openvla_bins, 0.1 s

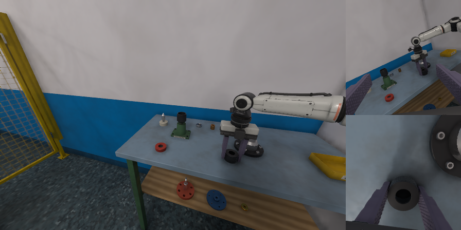R 263 188 523, 0 92 40, 96 11 -27, 54. L -241 44 122, 76 -20 62, 64 43 -64, 128. Camera 398, 0 -92 -40

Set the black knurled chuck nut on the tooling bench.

128 128 128 128 128 128 143 128 128 128 128 128 128 255
